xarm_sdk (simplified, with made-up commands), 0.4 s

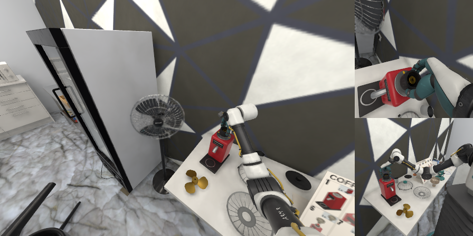R 556 -449 250, 1 1 -100, 96 -26 0, 52, tips 15 13 124, 24 80 125, 6 80 125, -10 42 56, -22 42 51. Base. Camera 83 -27 725, 80 -20 -57, -24 -97 0
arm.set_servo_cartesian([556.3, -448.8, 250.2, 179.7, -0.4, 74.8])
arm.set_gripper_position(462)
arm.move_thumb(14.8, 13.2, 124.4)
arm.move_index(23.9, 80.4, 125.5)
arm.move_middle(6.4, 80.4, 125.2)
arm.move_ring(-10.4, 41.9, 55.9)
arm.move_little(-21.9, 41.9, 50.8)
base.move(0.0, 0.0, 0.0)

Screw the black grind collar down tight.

arm.set_servo_cartesian([555.7, -449.4, 249.3, 179.9, 0.0, 25.1])
arm.set_gripper_position(331)
arm.move_thumb(16.8, 30.7, 122.2)
arm.move_index(22.7, 70.1, 124.4)
arm.move_middle(6.2, 71.3, 123.4)
arm.move_ring(-10.2, 41.7, 56.5)
arm.move_little(-21.4, 41.4, 51.5)
base.move(-0.1, 0.0, 0.0)
